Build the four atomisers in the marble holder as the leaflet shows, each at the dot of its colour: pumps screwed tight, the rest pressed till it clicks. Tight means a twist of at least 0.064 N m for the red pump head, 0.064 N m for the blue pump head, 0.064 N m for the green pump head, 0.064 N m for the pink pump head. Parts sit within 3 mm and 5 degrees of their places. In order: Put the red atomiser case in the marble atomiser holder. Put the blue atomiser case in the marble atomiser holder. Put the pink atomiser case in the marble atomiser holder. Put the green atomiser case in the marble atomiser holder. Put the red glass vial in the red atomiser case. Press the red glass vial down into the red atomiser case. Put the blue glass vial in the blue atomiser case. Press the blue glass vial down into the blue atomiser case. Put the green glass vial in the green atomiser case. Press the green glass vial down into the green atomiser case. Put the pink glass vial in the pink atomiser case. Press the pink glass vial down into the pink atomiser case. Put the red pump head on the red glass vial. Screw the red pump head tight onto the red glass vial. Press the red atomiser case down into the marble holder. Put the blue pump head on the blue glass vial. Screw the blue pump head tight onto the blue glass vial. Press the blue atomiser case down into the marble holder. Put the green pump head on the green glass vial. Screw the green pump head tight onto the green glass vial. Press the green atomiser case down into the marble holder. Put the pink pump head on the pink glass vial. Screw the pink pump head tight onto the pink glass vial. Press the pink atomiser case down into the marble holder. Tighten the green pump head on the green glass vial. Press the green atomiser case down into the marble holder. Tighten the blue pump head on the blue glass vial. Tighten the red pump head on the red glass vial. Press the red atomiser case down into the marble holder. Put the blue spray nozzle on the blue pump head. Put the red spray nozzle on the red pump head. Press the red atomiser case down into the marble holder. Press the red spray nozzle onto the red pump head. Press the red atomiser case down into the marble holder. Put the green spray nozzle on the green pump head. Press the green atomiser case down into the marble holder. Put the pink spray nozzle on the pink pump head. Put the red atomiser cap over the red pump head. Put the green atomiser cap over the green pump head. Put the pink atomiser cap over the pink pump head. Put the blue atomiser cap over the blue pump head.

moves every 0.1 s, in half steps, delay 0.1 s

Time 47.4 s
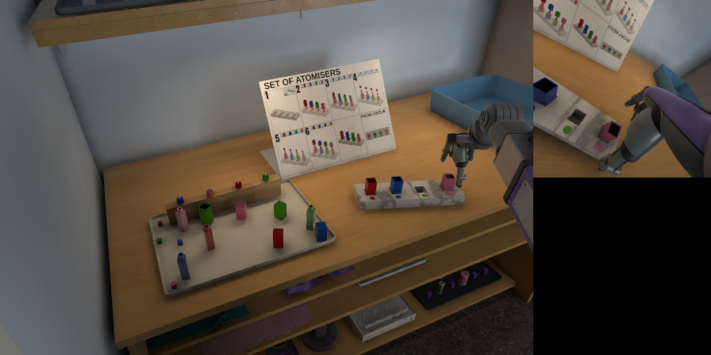C534 R615643459498600499503501600065t515490622i515603619m506538592r491532578l482532570e616596407

R494490498t500503500i500497501m500499496
R484474497500502500500t500507500i500494502
R457462496499504502500t500510500i500491503
R427458493501506504500t500511500i500490503
R401462488501508504500t500511500i500490502
